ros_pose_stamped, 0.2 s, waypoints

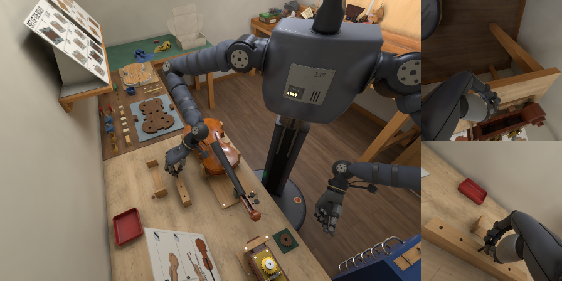R 386 -397 898, 13 -12 -98, 76 -62 18, 3, tips 15 38 124, 24 55 126, 6 57 125, -10 40 59, -21 40 53. L 360 220 877, 100 -4 0, 0 0 100, 0, tips 15 -42 124, 23 -50 126, 6 -50 125, -10 -42 60, -22 -40 55. Base. Camera 734 -12 1610, -59 -34 -73, -44 90 -6
right_pose: {position: {x: 0.3863, y: -0.3972, z: 0.8979}, orientation: {x: 0.899, y: 0.428, z: 0.036, w: 0.081}}
right_gripper: {position: 0.0026}
right_thumb: {thumb_x: 0.0149, thumb_y: 0.0383, thumb_z: 0.1243}
right_index: {index_x: 0.0236, index_y: 0.0551, index_z: 0.1257}
right_middle: {middle_x: 0.0060, middle_y: 0.0567, middle_z: 0.1248}
right_ring: {ring_x: -0.0095, ring_y: 0.0400, ring_z: 0.0586}
right_little: {little_x: -0.0211, little_y: 0.0399, little_z: 0.0530}
left_pose: {position: {x: 0.3599, y: 0.2196, z: 0.8773}, orientation: {x: 0.510, y: 0.491, z: 0.489, w: 0.509}}
left_gripper: {position: 0.0000}
left_thumb: {thumb_x: 0.0149, thumb_y: -0.0418, thumb_z: 0.1236}
left_index: {index_x: 0.0234, index_y: -0.0504, index_z: 0.1257}
left_middle: {middle_x: 0.0061, middle_y: -0.0503, middle_z: 0.1249}
left_ring: {ring_x: -0.0098, ring_y: -0.0417, ring_z: 0.0601}
left_little: {little_x: -0.0216, little_y: -0.0404, little_z: 0.0546}
base: {forward: 0.0000, left: 0.0000, turn_left: 0.000}

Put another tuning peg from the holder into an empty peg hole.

right_pose: {position: {x: 0.3864, y: -0.3972, z: 0.9103}, orientation: {x: 0.899, y: 0.428, z: 0.036, w: 0.081}}
right_gripper: {position: 0.0000}
right_thumb: {thumb_x: 0.0173, thumb_y: 0.0610, thumb_z: 0.1153}
right_index: {index_x: 0.0211, index_y: 0.0432, index_z: 0.1208}
right_middle: {middle_x: 0.0055, middle_y: 0.0471, middle_z: 0.1199}
right_ring: {ring_x: -0.0096, ring_y: 0.0406, ring_z: 0.0573}
right_little: {little_x: -0.0210, little_y: 0.0408, little_z: 0.0518}
left_thumb: {thumb_x: 0.0160, thumb_y: -0.0444, thumb_z: 0.1228}
left_index: {index_x: 0.0236, index_y: -0.0491, index_z: 0.1249}
left_middle: {middle_x: 0.0058, middle_y: -0.0490, middle_z: 0.1241}
left_ring: {ring_x: -0.0100, ring_y: -0.0416, ring_z: 0.0593}
left_little: {little_x: -0.0208, little_y: -0.0404, little_z: 0.0540}
base: {forward: 0.0001, left: 0.0000, turn_left: 0.000}
